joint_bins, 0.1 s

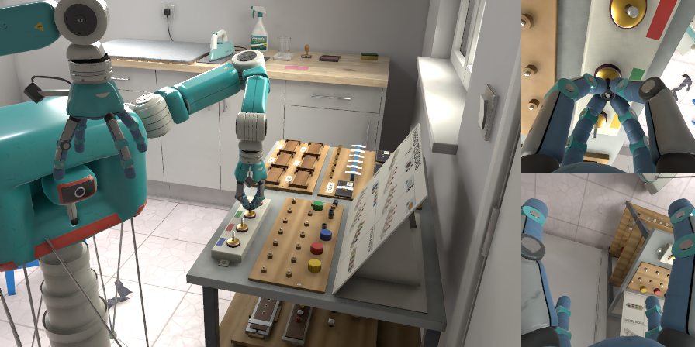R joints 142 42 -101 71 139 -99 -35, 438 -88 1157, 0 0 -100, 0 100 0, 126, tips 0 -73 123, 72 0 123, 0 72 123, -72 0 123. L joints 101 97 -98 132 -80 74 -43, 342 359 862, -1 0 -100, -8 -100 0, 10, tips 0 12 123, 11 0 123, 0 -12 122, -12 0 122. Torso joints 320. Base. Camera 1072 -431 1450, -60 68 -42, 75 67 2

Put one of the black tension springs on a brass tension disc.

128 128 128 128 128 128 128 255 128 128 128 128 128 128 128 128 128 128 128 128 130 127 123 128 126 125 128 0 128 128 128 128 128 128 128 128 128 128 128 128 129 128 128 128
